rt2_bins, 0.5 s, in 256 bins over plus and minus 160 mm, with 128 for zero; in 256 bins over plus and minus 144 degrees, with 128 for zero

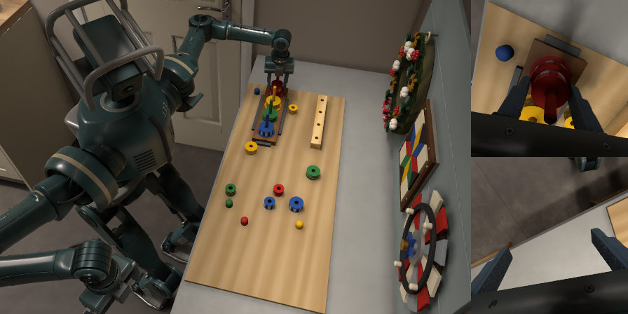R 291 -389 240, 0 0 -100, 0 100 0, 110. L 231 623 81, -1 0 -100, 91 42 -1, 52. Base. Camera 660 -532 1121, -30 56 -78, 88 48 0

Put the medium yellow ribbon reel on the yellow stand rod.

0 128 128 128 128 128 128 0 129 127 141 128 128 128 124 128 128 128
